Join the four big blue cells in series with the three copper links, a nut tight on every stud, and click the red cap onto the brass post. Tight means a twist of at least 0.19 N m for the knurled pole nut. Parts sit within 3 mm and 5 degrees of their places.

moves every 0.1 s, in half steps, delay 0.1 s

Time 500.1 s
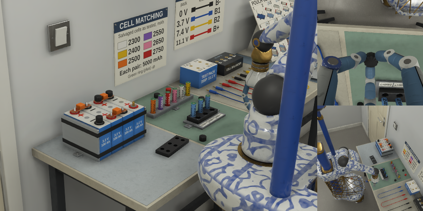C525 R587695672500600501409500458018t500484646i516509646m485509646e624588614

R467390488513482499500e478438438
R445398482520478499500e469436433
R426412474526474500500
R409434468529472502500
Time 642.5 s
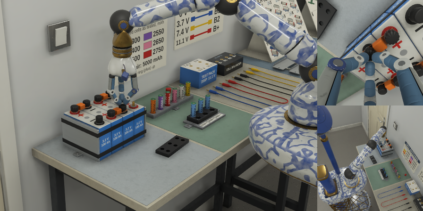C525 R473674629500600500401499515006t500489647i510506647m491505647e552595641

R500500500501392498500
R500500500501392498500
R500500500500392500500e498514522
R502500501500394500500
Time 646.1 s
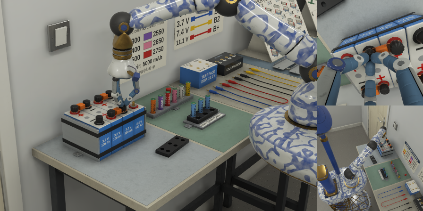C525 R474676629500600500402500518005t500489646i509505646m491506646e552596640

R501512503501612498500e499496487
R501512503501610498500
R501512503500610500500i501505502
R501512503500612500500
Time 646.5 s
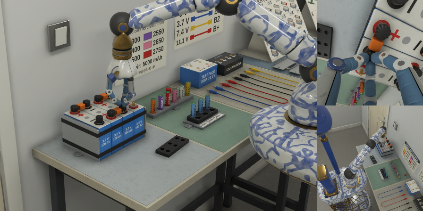C525 R473676629500600500437500578005t500489646i509505646m492506646e552594638

R501512503498612499500m496500502
R501512503498610499500i501506502
R502512501500610500500
R502512501501610498500m495501503
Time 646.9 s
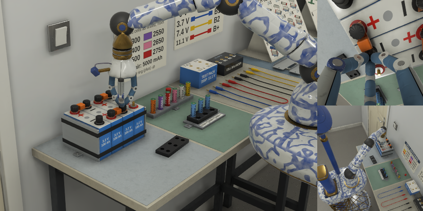C525 R473676629499600500523500597004t500489646i509505646m492505646e552593632

R502512501499612497500
R502512501498588499500i501506503
R500512500500544500500m494501503
hold
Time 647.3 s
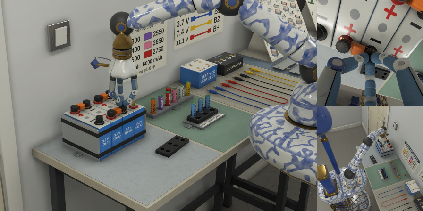C525 R473676630499600500573500568004t500489646i509505647m492505646e552592628

Rm494501503
Ri502507502
R502508501t500495500i508510502m489504502
R503498499t500489500i514514502m482508502
R500492500500478500500i516514502m480509502
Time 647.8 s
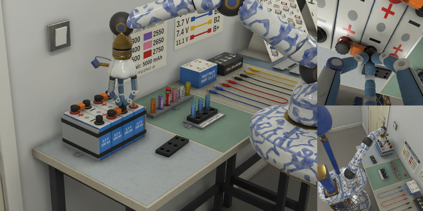C525 R474676629500600500573500568017t500484646i513511647m485507647e552592628

R500492500500438500500i510504500m488507500e501502520
R500496500500410500500i501496499m501501499
R499500502500398500500i497494499m506498499
R500500500500396500500m506498499
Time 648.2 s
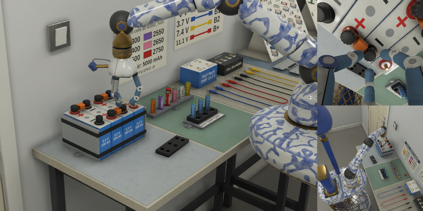C525 R473675629500600501523500597032t500479646i521513647m477512647e552593632

R500500500500398500500i498498499
R502500501500398500500
R500500500500396500500
R500500500500396500500
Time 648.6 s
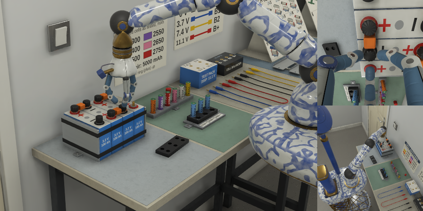C525 R473675629499600500448499585028t500479646i519511647m480511647e553593636

R500500500500398500500
R502500501501398498500
R500500500501396498500
R500500500500396500500e498512525
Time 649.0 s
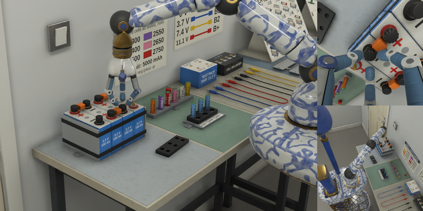C525 R473675629500600501403500525028t500479646i519511647m480511647e552595640

R500500500500398500500
R500500500500398500500
R500500500500396500500
R500500500501396498500
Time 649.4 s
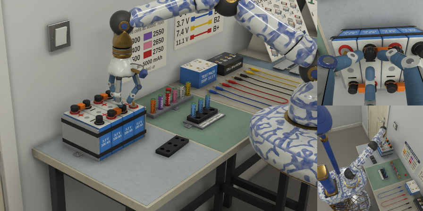C525 R473675629499600500409500459028t500479646i519511647m480511647e552597643

R502500501501398498500
R501500498500398500500
R501500498500396500500e499514521
R500500500500396500500
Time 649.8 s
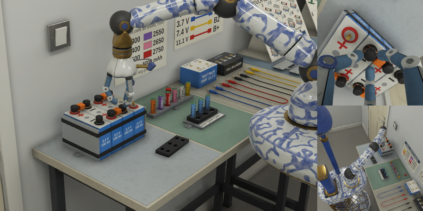C525 R474675629500600500473500404028t500479646i519511647m480511647e552600648

R499500502500398500500
R502500501500398500500
R500498500500396500500
R500500500500396500500
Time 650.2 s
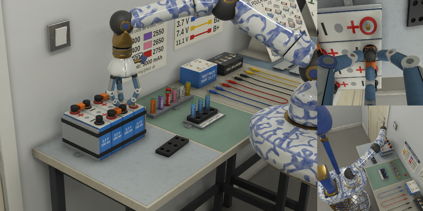C525 R474675629500600500540500408028t500479646i519511647m480511647e551602650

R500500500500398500500e498516515
R501500498500398500500
R500500500500396500500
R500506500502420501500
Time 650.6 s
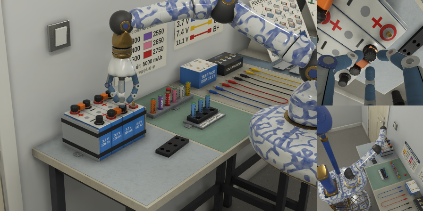C525 R474675629500600500592500462028t500479646i519511647m480511647e551605653

R500516500502462501500
R500518500500490500500
R500510500
hold
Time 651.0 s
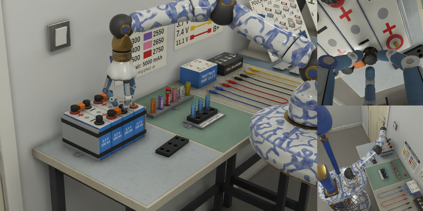C525 R473678629500600500599500488028t500479646i519511647m480511647e550607654

hold
Rt500505500i496497500m505497500
Rt500511500i491494500m510494500
Rt500503499i496497498m505497498
Rt500511494i485491491m515491491
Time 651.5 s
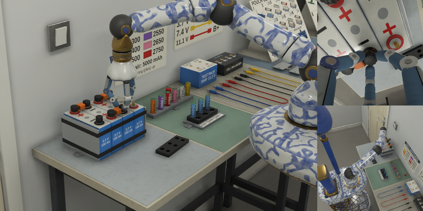C525 R473678629500600500599500488020t500483647i516509648m484509648e550607654

Rt500521487i473485480m527485480
Rt500526483i468482474m532482474
Rt500523486i471483478m529484478
Rt500518488
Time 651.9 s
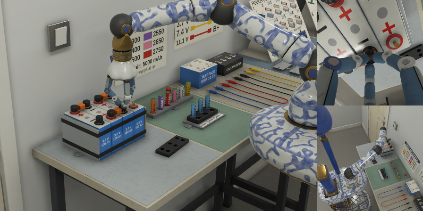C525 R474677629500600500599500488010t500488644i513506644m488506644e550607654

Rt500519488i472485478m527485478
Rt500519487i471484477m528484477
hold
R499506502500522500500
R499506502500560500500e501498498
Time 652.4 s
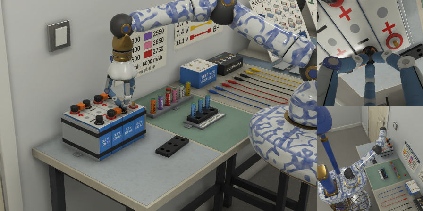C525 R474677629500600500599500486010t500488643i513506644m488507644e550606653

R499506502500588500500
R499506502499598502500
R499506502500600500500
R500506504498600499500
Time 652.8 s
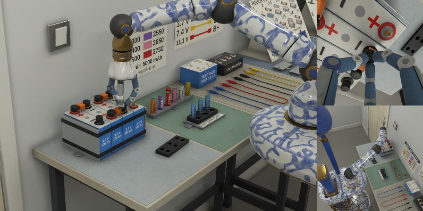C525 R474677629500600500571501430010t500488643i513505644m489506644e551604651

R501506503500598500500
R501506503500598500500e502492494
R501506503500600500500
R501506503500600500500
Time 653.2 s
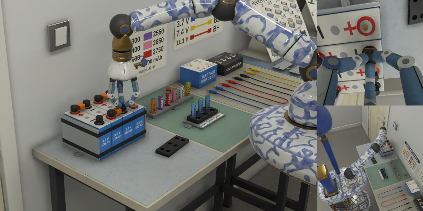C525 R473677629500600500507500400010t500488643i514505644m489507644e551601649

R501504503500600500500
R501504503500600500500
R502506501500600500500
R502506501500598500500
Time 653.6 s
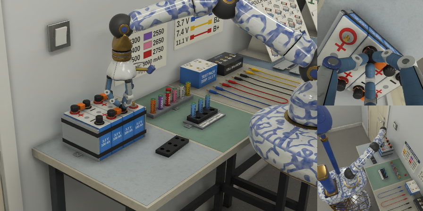C525 R473677629500600500438500422010t500488643i514505644m489507644e551599645

R502506501500598500500e502494489
R502506501500600500500
R502506501500592500500
R503504499500576500500
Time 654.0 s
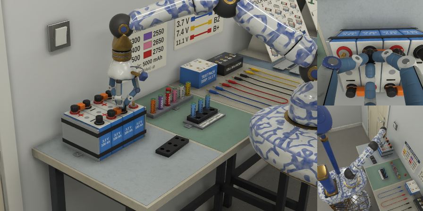C525 R473677629500600500403500474010t500488643i514505644m489507644e552598643

R503504499500566500500
R501504498500564500500
R501504498500564500500
R501504498500564500500
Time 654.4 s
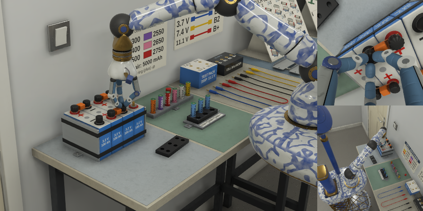C525 R473677630500600500405500532010t500488643i514505644m489507644e552595640

R501504498501564498500
R501504498501562498500
R501504498500554500500
R501504498500540500500
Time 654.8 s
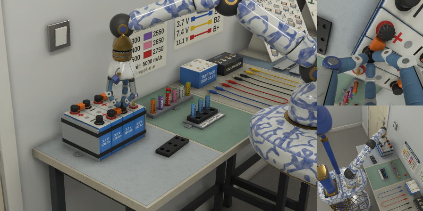C525 R474677630500600500425500566010t500488643i514505644m490507644e552595638

R499506497500528500500
R498500499500490500500
hold
R500500500
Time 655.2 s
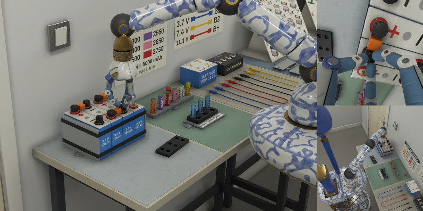C525 R474677630499600500435499576010t500488643i514504645m490507644e552594637

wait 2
Rt500518489i472487479m525485480
Rt500508495i484494490m513492490
Rt500494501i500503499m498501499
Rt500488503i507507502m490505502
Rt500487504i508509503m489506503
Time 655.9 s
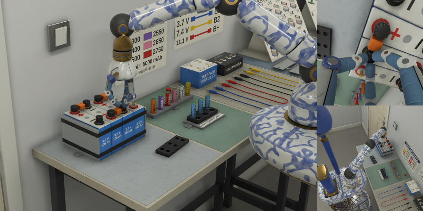C525 R473677630500600500432500574011t500487643i514505644m489507644e552594637

Rt500489504
Rt500497501i506505502m497502501
Rt500501500i506504502
hold
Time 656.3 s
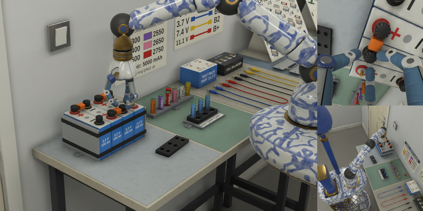C525 R474677630499600500432500574032t500475647i519511645m479512647e552594637

Ri506504502
hold
R501492503t500497500i509505502m497501500
R502472508i509505502
R510456525501500506500i503502501
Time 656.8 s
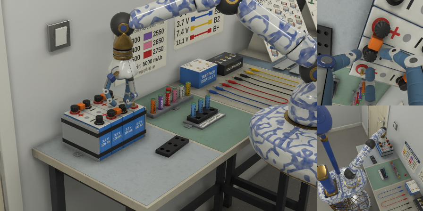C525 R474676630499600500432500574038t500474647i525515647m478513647e553594637

R524460558503498518500i498499499
R537474588506498532500i496498499
R545490605510498540500i497498499
R549502609515496543500
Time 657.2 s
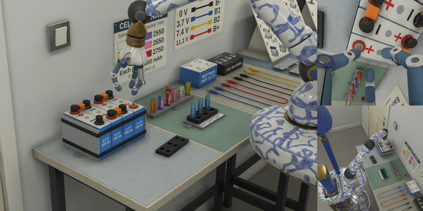C525 R480669647478598504434482573039t500473647i525514647m476513647e569578644

R549512609520496543500
R549518609521498537500
R546520610522500526500
R543518611520500513500
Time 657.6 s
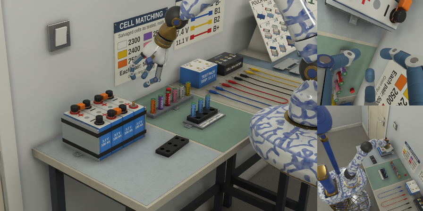C525 R490672672453587518441454566039t500473647i524514647m476513647e583569646

R541518610517500499500
R542518612512500489500
R542518612504500479500e510526570
R539518613496500469500
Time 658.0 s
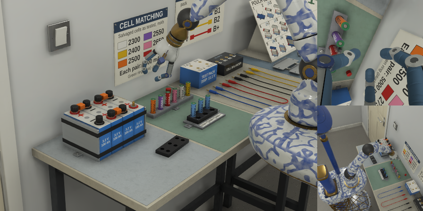C525 R499676696459588525437453562039t500473647i524514647m476513647e585572656

R538522615489498462500
R538528612481498459500
R536538606475498461500
R533550593477498466500
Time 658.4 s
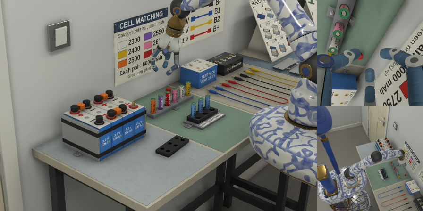C525 R507681717482597514427477565039t500473647i524514647m476513647e584583671

R526560574481498474500
R518560550487500482500
R511558528494500491500
R503550514
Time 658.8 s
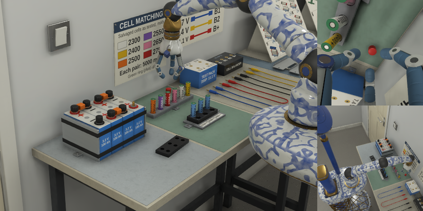C525 R513694731500600500424500565039t500473647i524514647m476513647e576605684

R501538506500500500500
R500524500
hold
hold
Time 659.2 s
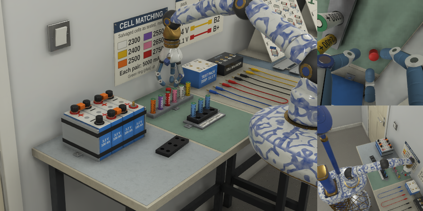C525 R513701732500600500424500565039t500473647i524514647m476513647e574611686

hold
R500500500
R498508503t500502499i498499499m502499499
R494524513504500500500t500506498i494496498m506497498
R492538516t500501500i499499500m501500500
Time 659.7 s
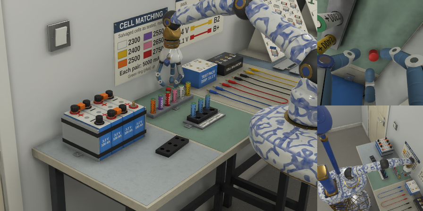C525 R512702732500600500424500565037t500474646i523513646m477513646e573613686

R494540510504500500500t500504499i495497498m505497498
R498532503t500498501i501501501m499501501
hold
hold
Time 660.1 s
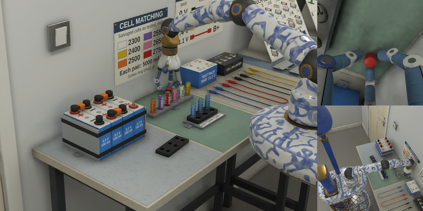C525 R511709734500600503424498565029t500477646i520511645m480511645e571617686

R500500500
Rt500505500i497498500m504498500
Rt500511500i492495500m509495500
Rt500512500i490494500m510494500
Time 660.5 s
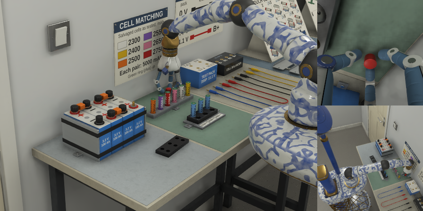C525 R511710734500600503424498565029t500478647i520512646m480512646e571617686

Rt500503499i496498499m504498499
Rt500506496i491495495m509495495
Rt500511494i485491491m515491491
Rt500512494i485491491m515491491
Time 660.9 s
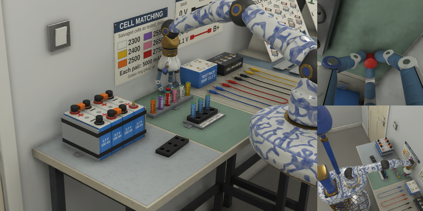C525 R511710734500600503424498565016t500484646i514508646m486508646e571617686

hold
hold
R500476500i486492492
R499452497
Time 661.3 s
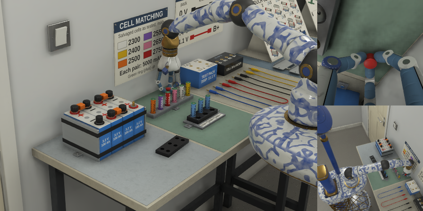C525 R511710734500600503424498565015t500485646i514508645m486507646e571617686

R497430486504498505500
R492416471510494511500e535412479
R485414445519490519500e546386461
R479422422525486528500
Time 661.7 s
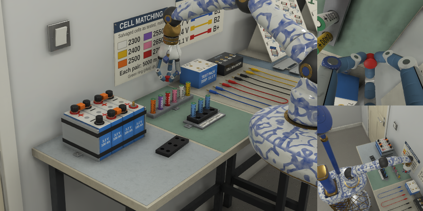C525 R509692728491599511422486561015t500485646i514508645m486507646e578598681

R473436405526484533500
R471448396527482536500
R472460392522480533500
R470468391516478527500
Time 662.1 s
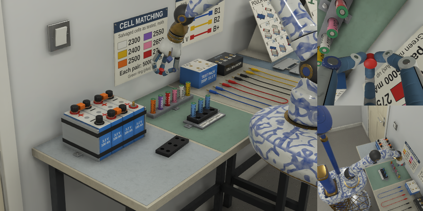C525 R503680710467591526422459548015t500485646i514508645m486507646e584580668

R467472391508478517500
R465472392501478506500i487491492m515493492
R466472393496478495500
R465472395493480486500
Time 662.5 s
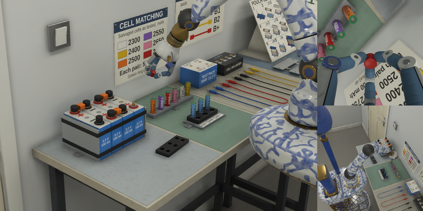C525 R495673684455586523419450531015t500485646i514508645m486508646e586570651

R462470395487480475500
R461472394483480463500
R461476397482482458500
R460482399485486457500
